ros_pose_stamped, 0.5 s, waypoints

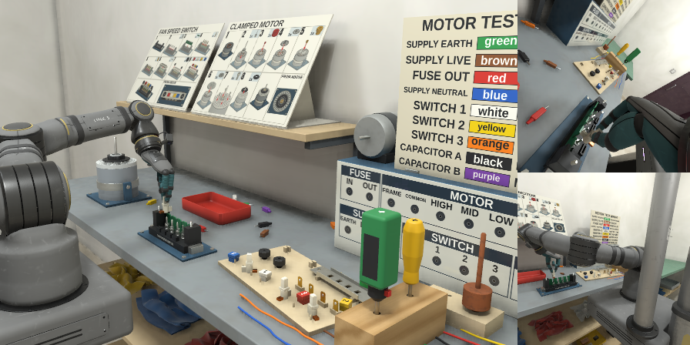R 418 231 107, 0 -3 -100, -6 -100 3, 0, tips 13 31 104, 13 47 106, 5 38 53. Base. Camera -135 -810 442, 61 76 -23, 78 -63 0
pose: {position: {x: 0.4184, y: 0.2314, z: 0.1068}, orientation: {x: 0.999, y: -0.032, z: 0.001, w: 0.013}}
gripper: {position: 0.0000}
thumb: {thumb_x: 0.0132, thumb_y: 0.0313, thumb_z: 0.1043}
index: {index_x: 0.0134, index_y: 0.0472, index_z: 0.1056}
middle: {middle_x: 0.0054, middle_y: 0.0378, middle_z: 0.0526}
base: {forward: 0.0000, left: 0.0000, turn_left: 0.000}

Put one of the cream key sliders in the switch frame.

pose: {position: {x: 0.4199, y: 0.2311, z: 0.0994}, orientation: {x: 0.999, y: -0.036, z: 0.002, w: 0.021}}
thumb: {thumb_x: 0.0148, thumb_y: 0.0403, thumb_z: 0.1013}
index: {index_x: 0.0154, index_y: 0.0378, index_z: 0.1024}
middle: {middle_x: 0.0053, middle_y: 0.0373, middle_z: 0.0532}
base: {forward: 0.0000, left: 0.0002, turn_left: 0.000}
